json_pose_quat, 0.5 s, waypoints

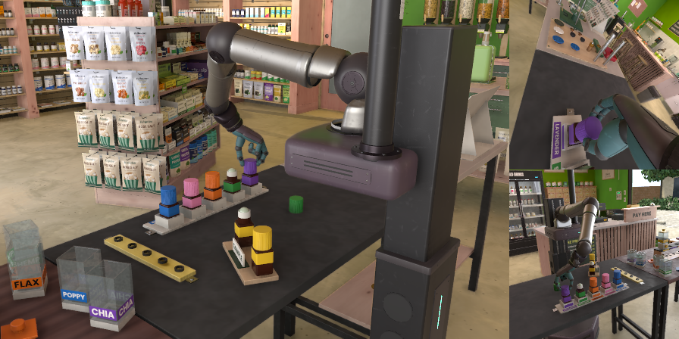R 576 -233 112, 1 0 -100, -57 -82 -1, 35, tips 15 21 124, 24 71 125, 6 71 125, -10 42 56, -22 42 51. Base. Camera -442 946 582, 62 -73 -30, -76 -65 0
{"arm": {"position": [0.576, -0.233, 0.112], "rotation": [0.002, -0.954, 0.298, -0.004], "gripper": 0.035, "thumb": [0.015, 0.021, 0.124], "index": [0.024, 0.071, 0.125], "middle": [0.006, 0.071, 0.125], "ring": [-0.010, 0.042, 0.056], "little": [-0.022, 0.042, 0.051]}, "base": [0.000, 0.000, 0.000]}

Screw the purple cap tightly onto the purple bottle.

{"arm": {"position": [0.576, -0.232, 0.113], "rotation": [0.000, -0.852, 0.524, 0.001], "gripper": 0.020, "thumb": [0.016, 0.039, 0.120], "index": [0.022, 0.062, 0.123], "middle": [0.006, 0.063, 0.122], "ring": [-0.010, 0.043, 0.056], "little": [-0.022, 0.042, 0.050]}}
